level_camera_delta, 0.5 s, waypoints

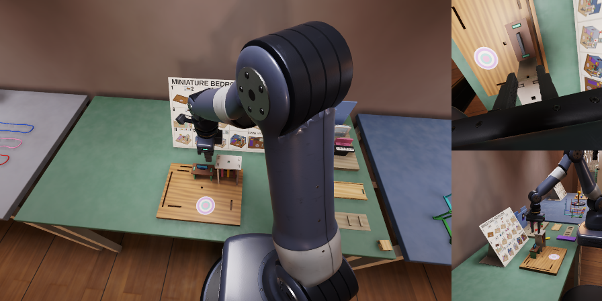R -55 603 406, 0 100 0, 9 0 100, 32. Base. Head 5 55. Camera 787, 0 82 57, 100 0 0

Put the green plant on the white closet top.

R659496521500500500500 B500500500
